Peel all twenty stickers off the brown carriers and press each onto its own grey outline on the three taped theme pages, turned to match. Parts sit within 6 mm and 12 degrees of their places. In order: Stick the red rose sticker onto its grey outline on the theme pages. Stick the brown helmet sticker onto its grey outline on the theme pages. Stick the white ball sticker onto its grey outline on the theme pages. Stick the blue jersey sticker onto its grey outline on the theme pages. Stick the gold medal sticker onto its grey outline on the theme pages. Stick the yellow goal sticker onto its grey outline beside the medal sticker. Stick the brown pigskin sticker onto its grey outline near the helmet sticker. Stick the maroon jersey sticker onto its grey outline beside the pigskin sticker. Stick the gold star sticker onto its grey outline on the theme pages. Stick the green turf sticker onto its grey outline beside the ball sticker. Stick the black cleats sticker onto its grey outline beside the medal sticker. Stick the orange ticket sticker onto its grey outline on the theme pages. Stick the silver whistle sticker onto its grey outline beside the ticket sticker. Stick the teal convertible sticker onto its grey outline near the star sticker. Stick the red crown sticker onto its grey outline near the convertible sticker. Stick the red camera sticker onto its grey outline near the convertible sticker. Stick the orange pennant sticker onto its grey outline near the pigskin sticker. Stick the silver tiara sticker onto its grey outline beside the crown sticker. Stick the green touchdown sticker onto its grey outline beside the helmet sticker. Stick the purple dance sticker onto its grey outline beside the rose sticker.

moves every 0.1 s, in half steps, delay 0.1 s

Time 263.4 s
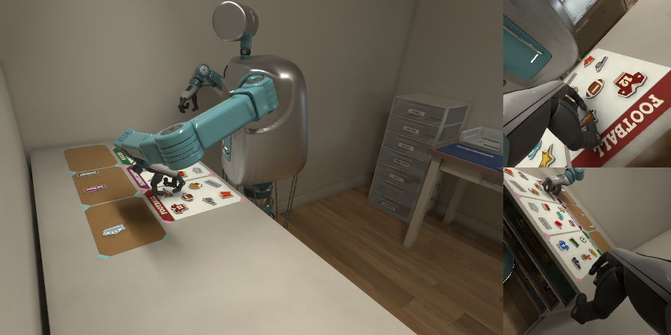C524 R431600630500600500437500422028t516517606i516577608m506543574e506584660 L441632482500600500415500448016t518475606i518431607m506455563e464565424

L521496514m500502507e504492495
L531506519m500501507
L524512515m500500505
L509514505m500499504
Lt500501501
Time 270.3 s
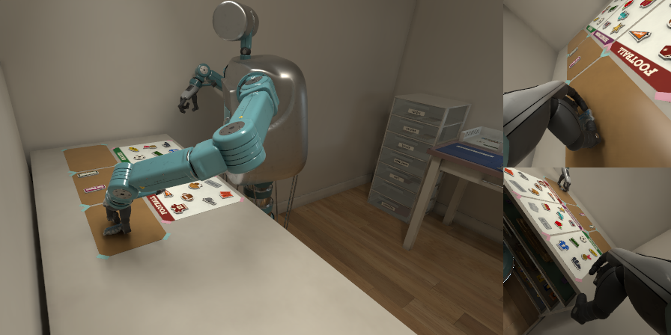C524 R431600630500600500437500422028t516517606i516577608m506543574e506584660 L420632432500600500573500431013t517473607i518434608m506456566e500556406

L500480500
L500474500
L504474512500508500500m500499499
L515480537500520500500
L526484566500534500500
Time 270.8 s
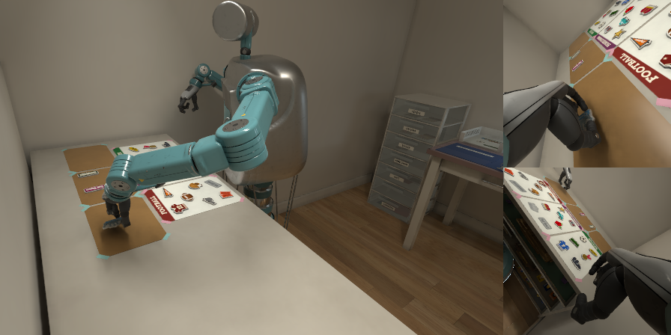C524 R431600630500600500437500422028t516517606i516577608m506543574e506584660 L420626434500600500570500428013t518473607i518434608m506456563e501554405

L536486591500548500500e487496502
L542486606500558500500e475498504
L544488611501560498500
L544490611501558498500
L543492608502558501500
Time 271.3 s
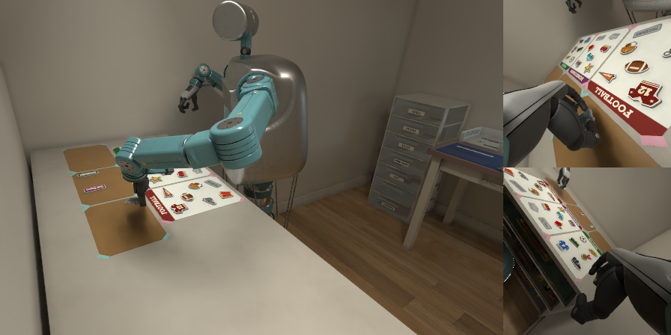C524 R431600630500600500437500422028t516517606i516577608m506543574e506584660 L430623457500600500534500406014t518473607i518434608m506455563e497554406

L543494608502558501500
L543496608501558498500e429516526
L543498608501558498500e420516536
L545500609501558498500e414520546
L545504609500558500500e409524559
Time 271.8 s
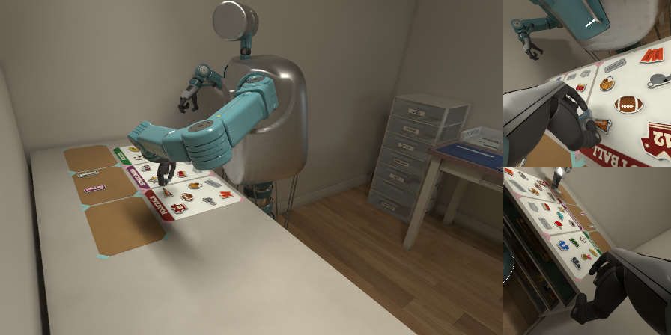C524 R431600630500600500437500422028t516517606i516577608m506543574e506584660 L441621486500600500480500402013t518473607i518434608m506455563e480558412

L543506608500558500500e407526573
L542506610500556500500e406526586
L542508610500556500500e409524602
L542510599501552498500e425522605
L535510582503544499500
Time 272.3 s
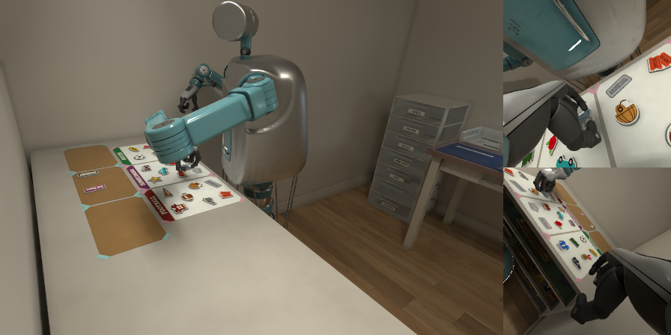C524 R431600630500600500437500422028t516517606i516577608m506543574e506584660 L453623516500600500432499427013t518473607i518434608m506455563e455565434

L525508562502534501500
L515506541500522500500
L509504522500510500500
L504504508502504501500
hold
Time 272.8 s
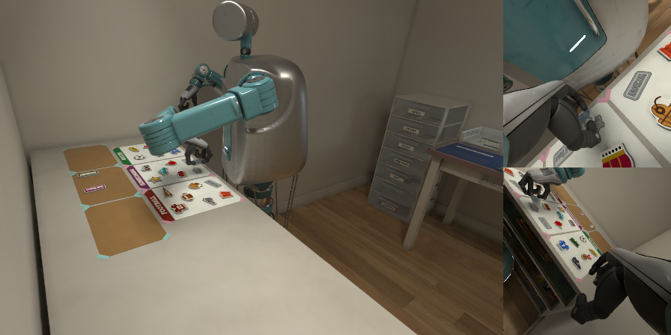C524 R431600630500600500437500422028t516517606i516577608m506543574e506584660 L459625531500600500415500448013t518473607i518434608m506455563e446568452

hold
hold
hold
L500510500
L500522500498500499500
L500526500
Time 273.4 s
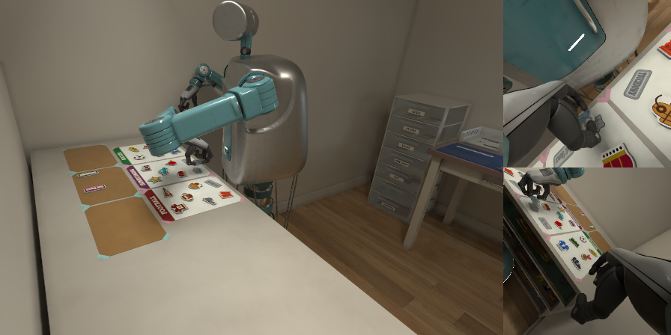C524 R431600630500600500437500422028t516517606i516577608m506543574e506584660 L459626531500600501414500449013t518473607i518434608m506455563e446569452

L498526499
L498524499
L500522500
L500518500500498500500
L500512500
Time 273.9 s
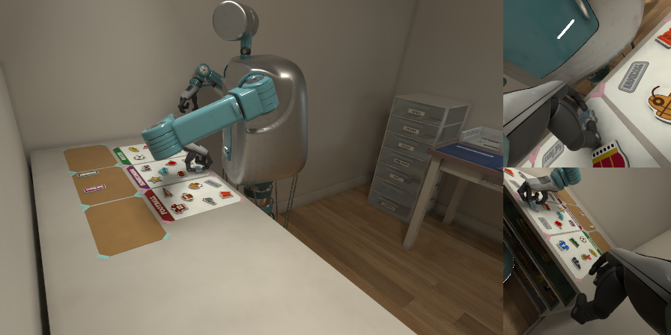C524 R431600630500600500437500422028t516517606i516577608m506543574e506584660 L459633531500600500414500449013t518473607i518434608m506455563e447573453

L500506500
L500506500
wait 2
L500504500t501493497i501508497
L500502500t500500501i500501500
Lt500501500i500499500
L500500500t500502500i500498500
L500492500t500503500i500497500
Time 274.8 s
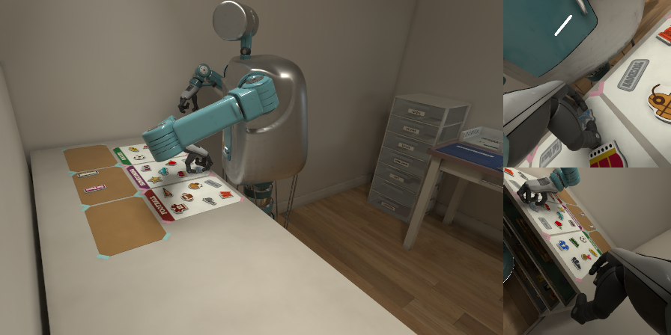C524 R431600630500600500437500422028t516517606i516577608m506543574e506584660 L459634531500600500415500448014t518474607i518434608m506455563e448573453

L500486500t500504500i500497500
L497484497t499502500i499497500m500501504
L491486495m500501506
L476496490m500500506e496488494
L465506484m500500506
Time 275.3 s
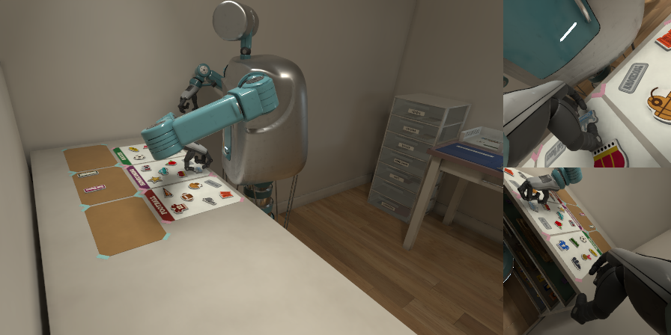C524 R431600630500600500437500422028t516517606i516577608m506543574e506584660 L458631530500600500415500448019t517477607i517430608m506456567e447572452

L474512489m500500506
L491512497
L500508500
hold
L500498500t500499499i499500500
L499492502
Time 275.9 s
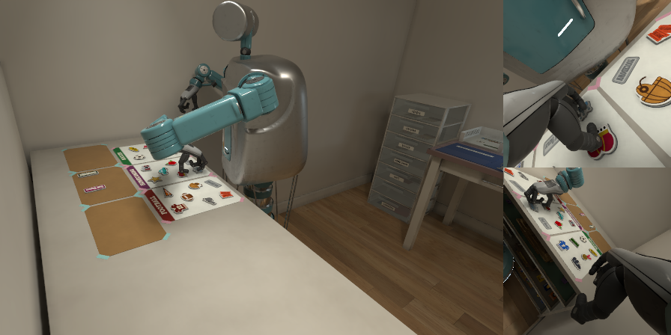C524 R431600630500600500437500422028t516517606i516577608m506543574e506584660 L454633528500600500415500448019t517477607i517430608m506456574e447571451

L491492514
L485498524
L489506519
L495510507
L500508500
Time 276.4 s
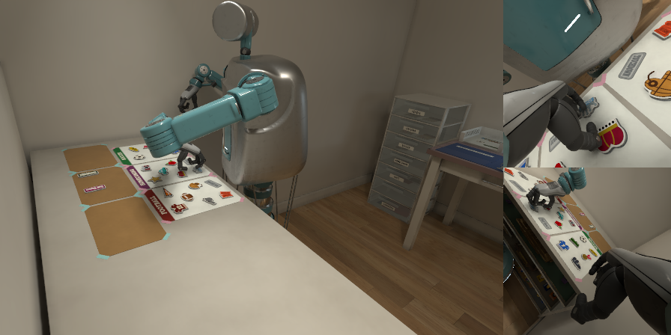C524 R431600630500600500437500422028t516517606i516577608m506543574e506584660 L451632532500600500415500448018t517477606i517430608m506456574e446572455

hold
L500496500
L499492502
L495492515
L490498528
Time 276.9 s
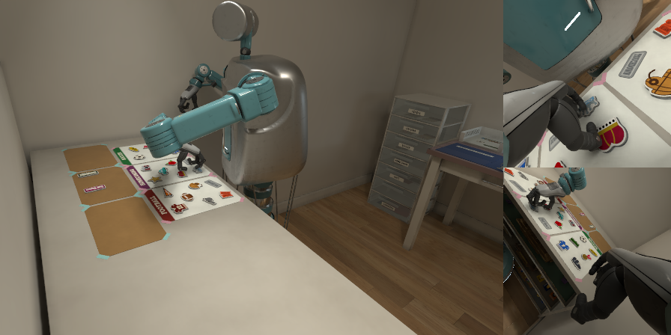C524 R431600630500600500437500422028t516517606i516577608m506543574e506584660 L451632532500600500415500448018t517477606i517430608m506456574e446571455

L493506521
L497510508
L500508500
hold
hold
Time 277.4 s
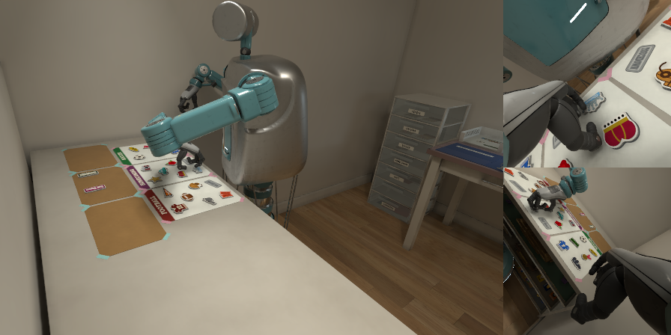C524 R431600630500600500437500422028t516517606i516577608m506543574e506584660 L450633536500600500415500448018t517477606i517430607m506456574e445572459

L500490500t500502501i500497501
L496478499500498500500
L475476493500486500500e496480486
L450480487500472500500
L421482479500456500500i500501500
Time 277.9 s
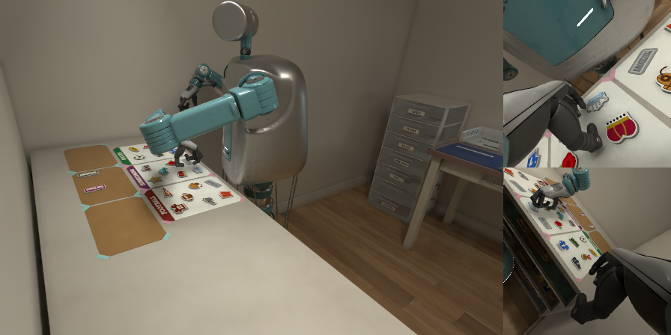C524 R431600630500600500437500422028t516517606i516577608m506543574e506584660 L446629535500600500419500442021t517478607i517427608m506456574e444570458

L401484474500446500500
L393486473500442500500e505484472
L393488473500440500500e503484478
L391490473499440502500e503488484
L392494471499440502500e501490492
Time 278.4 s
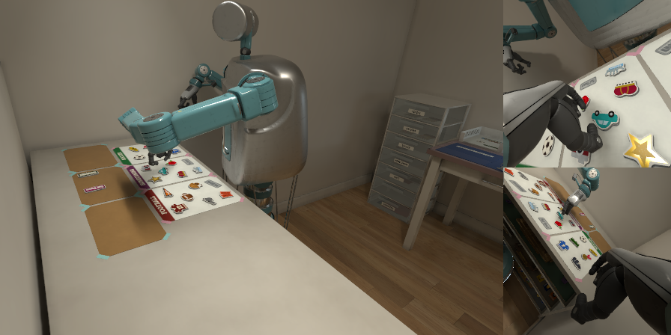C524 R431600630500600500437500422028t516517606i516577608m506543574e506584660 L419625528501600500458500409021t517479607i517428608m506456574e445566451

L393496471499440502500e498490499
L393498473499440502500e496492505
L392502475501440503500e491494514
L393506473501440503500e488494521
L393508473500440500500
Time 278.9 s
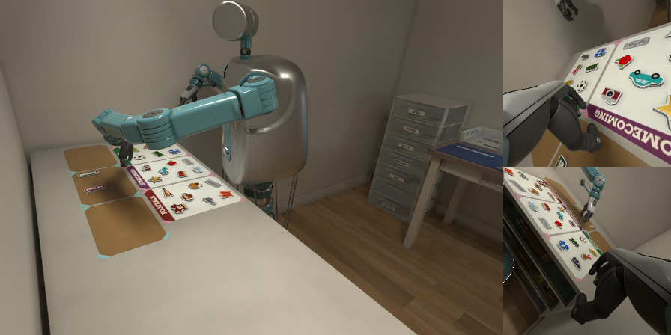C524 R431600630500600500437500422028t516517606i516577608m506543574e506584660 L390625521501600500513500401021t517479607i517428608m506456574e444564452

L397508475500442500500
L410510479499450502500
L427512483499460502500
L451510489499472502500
L470508496499484502500
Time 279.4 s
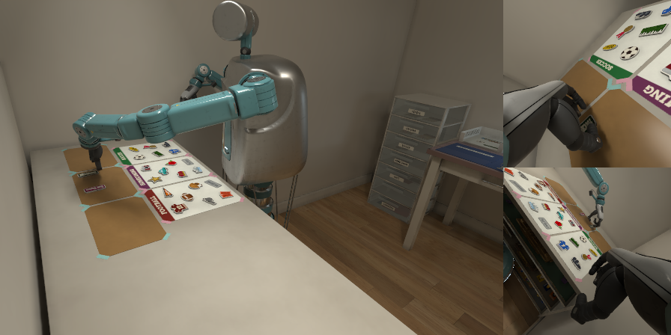C524 R431600630500600500437500422028t516517606i516577608m506543574e506584660 L366627514501600501556500417021t517479607i517428608m506456574e441564463

L485506499497492501500
hold
hold
hold
hold
L502512501
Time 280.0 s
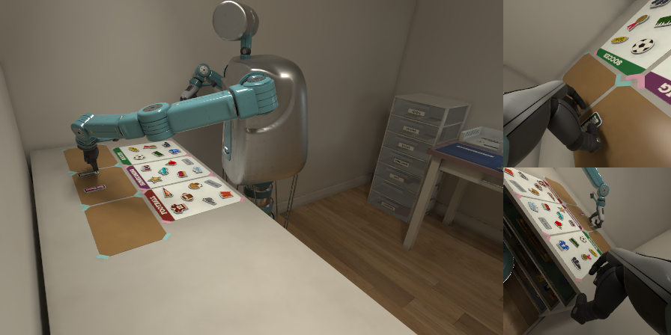C524 R431600630500600500437500422028t516517606i516577608m506543574e506584660 L364628514501600500560500420021t517479607i517428608m506456574e440564467

L502522501501502503500
L502526501
L500522500
L500518500
L500512500
